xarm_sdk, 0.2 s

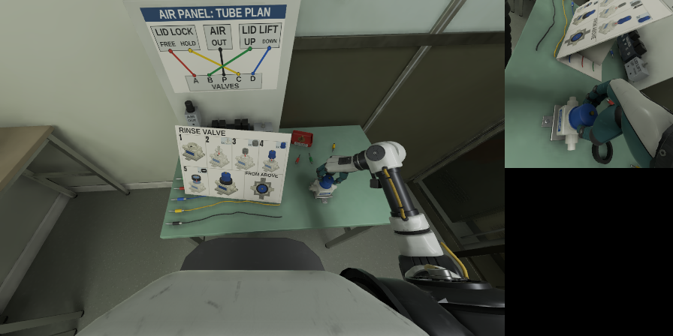R 405 -308 942, 0 0 -100, 37 93 0, 35, tips 15 20 124, 24 70 125, 6 70 125, -10 43 56, -22 42 51. Base. Camera 62 -5 1533, 56 0 -83, 0 -100 0
arm.set_servo_cartesian([404.8, -307.9, 941.7, -179.8, 0.0, 158.6])
arm.set_gripper_position(307)
arm.move_thumb(15.1, 20.3, 124.1)
arm.move_index(24.1, 70.3, 125.2)
arm.move_middle(6.2, 69.6, 125.1)
arm.move_ring(-10.2, 42.5, 56.1)
arm.move_little(-22.1, 42.0, 50.9)
base.move(0.0, 0.0, 0.0)

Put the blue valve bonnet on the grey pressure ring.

arm.set_servo_cartesian([404.2, -309.0, 941.7, -179.7, 0.0, 158.6])
arm.set_gripper_position(182)
arm.move_thumb(16.1, 24.8, 123.5)
arm.move_index(23.6, 67.8, 124.7)
arm.move_middle(6.2, 67.1, 124.5)
arm.move_ring(-10.6, 42.0, 56.7)
arm.move_little(-21.7, 42.0, 50.8)
base.move(0.1, 0.0, 0.0)
